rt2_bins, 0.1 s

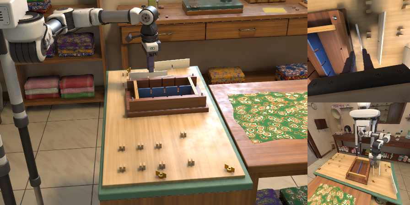R 663 245 105, 0 0 -100, -13 99 0, 20. Base. Camera 572 -1279 743, 6 88 -46, 100 -8 -2

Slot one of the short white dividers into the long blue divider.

0 128 129 123 128 128 128 208 128 128 128
